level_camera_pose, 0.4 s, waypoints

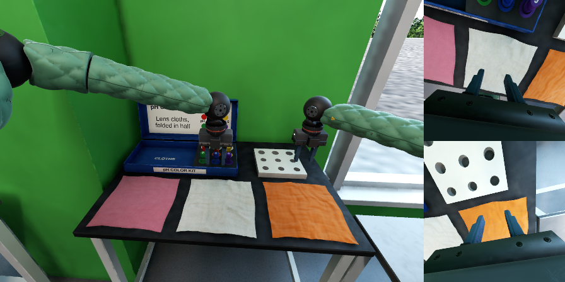R 363 453 647, 0 100 0, 100 0 -7, 45. L 12 420 584, -1 100 -1, 100 0 -7, 45. Base. Camera 1387, 0 50 87, 100 0 0
R591613412500600500600500493045 L503605396499600499600500493045 B500500500

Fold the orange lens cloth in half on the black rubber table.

R607618406500600500600500493045 L538614404500600500600500493045
